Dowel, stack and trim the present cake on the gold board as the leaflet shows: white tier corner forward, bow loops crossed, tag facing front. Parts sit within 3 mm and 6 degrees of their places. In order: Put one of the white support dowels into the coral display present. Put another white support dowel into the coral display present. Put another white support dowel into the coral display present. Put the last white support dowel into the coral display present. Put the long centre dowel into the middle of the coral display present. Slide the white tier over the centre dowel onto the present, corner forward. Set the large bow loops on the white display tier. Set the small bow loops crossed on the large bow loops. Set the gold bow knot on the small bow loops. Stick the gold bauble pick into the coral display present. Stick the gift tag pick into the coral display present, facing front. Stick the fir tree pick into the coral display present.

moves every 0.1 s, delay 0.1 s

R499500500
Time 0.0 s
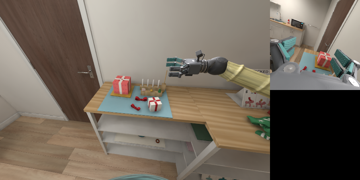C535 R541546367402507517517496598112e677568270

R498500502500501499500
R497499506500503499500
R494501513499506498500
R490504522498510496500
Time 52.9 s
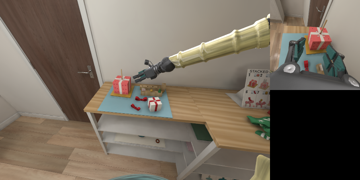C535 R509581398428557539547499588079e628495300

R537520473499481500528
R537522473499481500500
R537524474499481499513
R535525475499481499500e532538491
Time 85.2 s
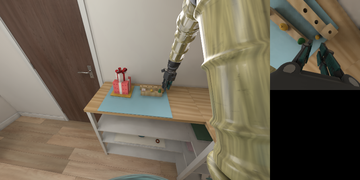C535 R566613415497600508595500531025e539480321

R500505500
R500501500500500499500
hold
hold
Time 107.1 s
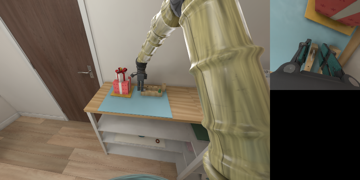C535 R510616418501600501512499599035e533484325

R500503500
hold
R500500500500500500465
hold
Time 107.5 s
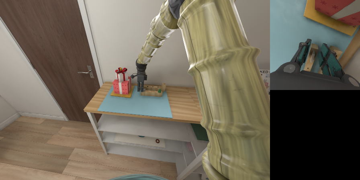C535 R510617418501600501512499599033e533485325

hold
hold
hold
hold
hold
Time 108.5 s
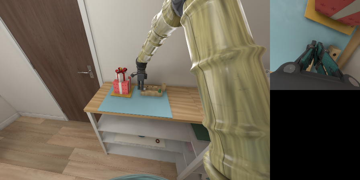C535 R510611418501600501513499599005e534482323

R499472500500493500500
R499480500499489500500
R499488501499485500500
R499491502500483500500
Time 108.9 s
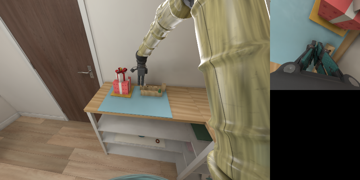C535 R510602418501600501497499600005e538479320

R498491502500482500500
R498491502500481500500
R498492503500481500500
R497492503500481500500
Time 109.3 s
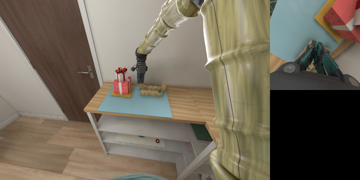C535 R509598419500600501468499595005e544479321

R497492503500481500500e516503504
R496493503500481500500e516504505
R497493504500482500500
R497493504500482500500
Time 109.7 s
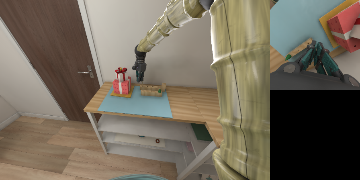C535 R508594421501600501443500582005e550480322

R496493504500481500500
R496493504500481500500
R496493505500482500500
R495494505500481500500
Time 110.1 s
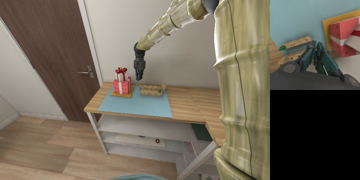C535 R506591423500600501422500562005e554482324

R495494505500481500500e512507508
R496494505500481500500
R496494505500481500500
R495495505500481500500
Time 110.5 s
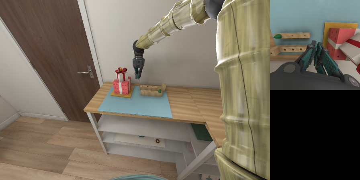C535 R504589425500600501407500537005e559485327

R494494505500482500500
R495495505500482500500
R496495506500481500500
R495495506500481500500
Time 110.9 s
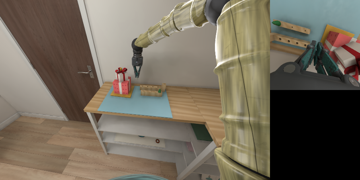C535 R502587427500600501400500509005e561488330

R494495505500481500500e508510508
R495496506500481500500
R496496506500482500500
R494496505500482500500
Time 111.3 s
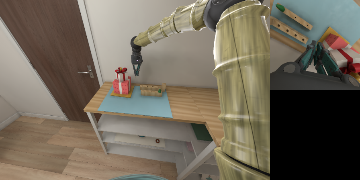C535 R500585430500600500402500480005e564492333

R494496505500481500500
R494496506500481500500
R495496507500481500500
R495497506500481500500
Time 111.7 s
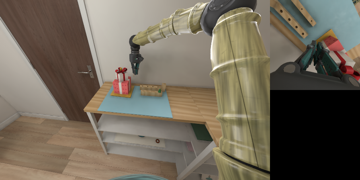C535 R498583433501600500412501453005e564495337

R494497506500481500500
R494496506500481500500e503510508
R494498506500482500500
R494499506501482500500
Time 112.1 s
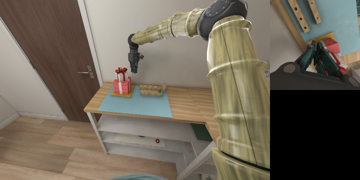C535 R495582436501600500429500430005e565500340

R493498506500481500500
R493498505500481500500
R493500506500481500500
R493501506500482500500
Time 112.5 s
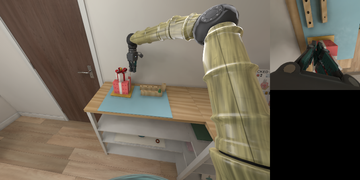C535 R492581438501600500453500412005e564503343

R494502505500483500500
R495503503501484500500e502509506
R496503501501487500500
R498503500500490500500
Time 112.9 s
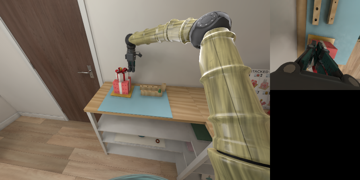C535 R490582440501600501475501403005e564507345

R498503500500494500500
R498502500500496500500
hold
hold
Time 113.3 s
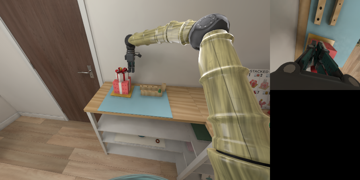C535 R490583440501600501482501402005e564508346

hold
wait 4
R500502500500500501500
R500504501
R500505501500500501500
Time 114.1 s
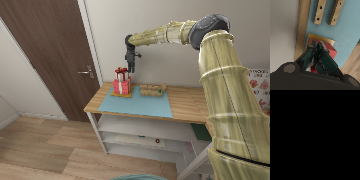C535 R490584440500600501481501402005e564508346

R499506500
R499507499
R500508499
R500513500
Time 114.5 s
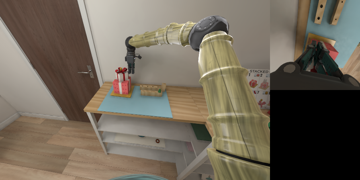C535 R490587440499600501481501402005e565509347

R500517500
R500516500
R500512500
R500508500
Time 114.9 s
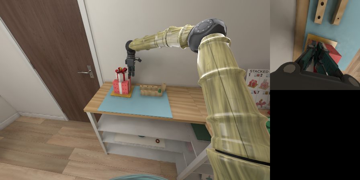C535 R490594440499600501481500402005e565511348

R500505500
hold
hold
R499500500500500500518
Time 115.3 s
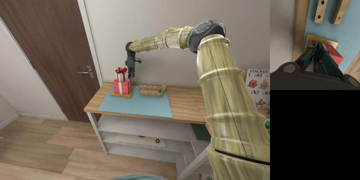C535 R490595440499600501481500402005e565511348

hold
hold
hold
hold
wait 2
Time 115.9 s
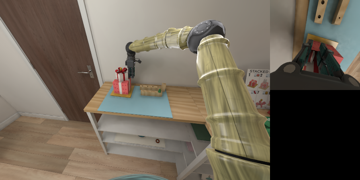C535 R490595440499600500481500402024e564511348

hold
R500494499
R501488499e503498499
R504485498500498500500
R510488496500495499500
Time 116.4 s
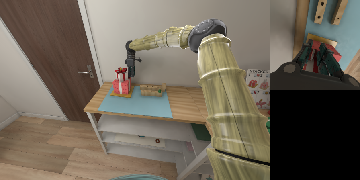C535 R490591440499600501483500402024e566510348

R518493491500490499500
R525498486500486499500
R531501483500484499500
R534503482500482498503
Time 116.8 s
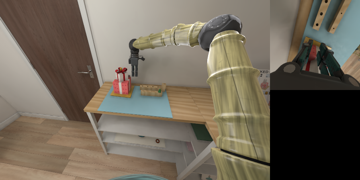C535 R501590434501600501502501400024e577507344

R534504482499481498500e537500490
R533504482499482498508e538502489
R534506482500482498500
R534507482500481499506
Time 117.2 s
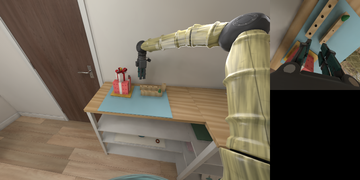C535 R516592426503600502530501405033e593507338

R533507481500481499500
R532508482500482498505
R532509482501482498500e535508486
R532510482501481499500
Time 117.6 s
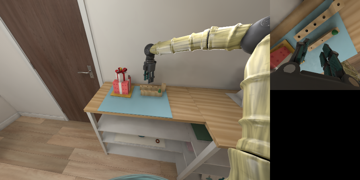C535 R530596418505600504556501417044e609509331

R533512482500481499500
R531514483500482498500
R526516485501483498500
R522516487501485499503
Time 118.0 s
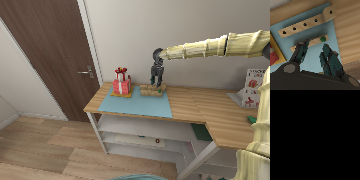C535 R544602411505600507577501436044e623514324

R516516491500488499503e520513493
R510515495500491499500
R505512497500494500500
R501506498500496500500
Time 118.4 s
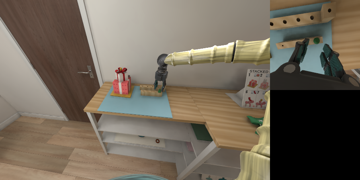C535 R549609408504600508585501448047e630518322

R500502499
hold
hold
R500500499
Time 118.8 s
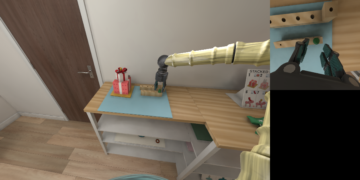C535 R549609408504600508586500449047e630519322

hold
hold
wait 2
R500504500
R500509501
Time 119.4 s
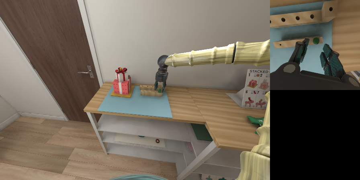C535 R550610408504600508586500449047e630519322

R499514501
R499517501
R500514500
R500508500
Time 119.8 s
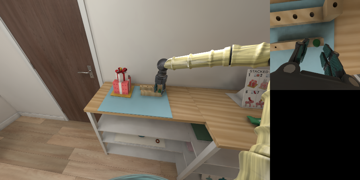C535 R550617409505600508586500449047e629521324

hold
hold
R499500500500500500471
hold
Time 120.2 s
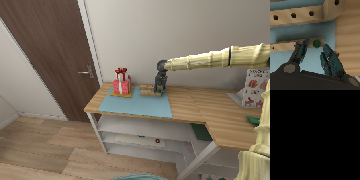C535 R550617409504600508586500449044e629521325

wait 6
R499499499
hold
hold
hold
